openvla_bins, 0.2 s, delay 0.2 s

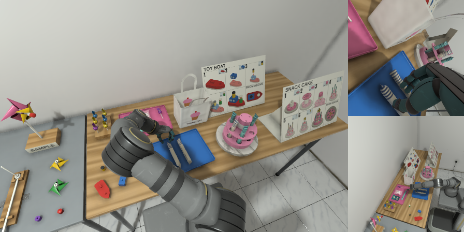R -39 119 824, 8 78 62, 91 -31 27, 24, tips 13 21 105, 18 57 106, 3 57 105. Base. Camera 773, 0 -66 -75

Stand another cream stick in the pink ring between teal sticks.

128 128 128 128 128 128 74 128 128 128 128 128 128 128 128 128 128 128 128
